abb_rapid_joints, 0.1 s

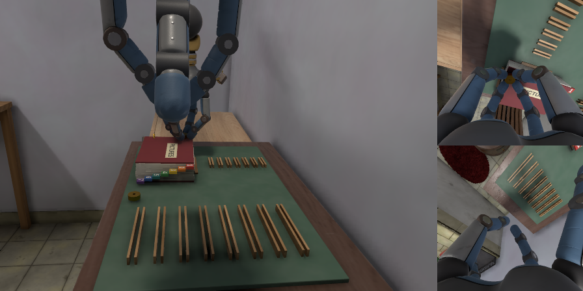R joints 59 106 -100 116 100 -75 54, 610 -290 1158, 0 0 -100, 100 0 0, 9, tips 0 -14 179, 146 0 157, 0 14 179, -146 0 158. L joints 37 100 -125 107 90 -54 -140, 633 194 956, 0 0 -100, 90 -44 0, 20, tips 0 20 178, 21 -1 178, -1 -20 178, -19 1 178. Torso joints 453. Base. Camera 613 -627 1217, 13 93 -34, 99 -12 5
T_ROB_R: MoveAbsJ [59.1,105.7,-99.6,116.2,100.1,-74.6,54.2], vmax, fine, tool0;
T_ROB_R: g_MoveTo 9.0;
T_ROB_R: Set_thumb [0.0,-14.4,179.0];
T_ROB_R: Set_index [146.4,0.0,157.1];
T_ROB_R: Set_middle [-0.4,14.2,178.7];
T_ROB_R: Set_ring [-145.6,0.1,157.6];
T_ROB_L: MoveAbsJ [37.2,99.8,-124.8,106.5,90.0,-54.1,-139.7], vmax, fine, tool0;
T_ROB_L: g_MoveTo 20.4;
T_ROB_L: Set_thumb [0.0,20.3,178.0];
T_ROB_L: Set_index [20.5,-1.4,178.0];
T_ROB_L: Set_middle [-1.1,-19.7,177.7];
T_ROB_L: Set_ring [-19.5,0.6,177.8];
Set_torso [453.2];
Set_base [0.0,0.0,0.0];

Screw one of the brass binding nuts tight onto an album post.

T_ROB_R: MoveAbsJ [59.1,105.6,-99.6,116.2,100.0,-74.6,54.2], vmax, fine, tool0;
T_ROB_R: g_MoveTo 9.1;
T_ROB_R: Set_thumb [0.0,-14.0,178.9];
T_ROB_R: Set_index [146.4,0.0,157.0];
T_ROB_R: Set_middle [-0.4,14.3,178.7];
T_ROB_R: Set_ring [-145.7,0.1,157.5];
T_ROB_L: MoveAbsJ [37.2,99.8,-124.8,106.5,90.1,-54.1,-139.6], vmax, fine, tool0;
T_ROB_L: g_MoveTo 21.2;
T_ROB_L: Set_thumb [0.0,20.8,177.5];
T_ROB_L: Set_index [21.1,-1.9,178.1];
T_ROB_L: Set_middle [-1.1,-21.2,177.7];
T_ROB_L: Set_ring [-19.9,3.2,177.8];
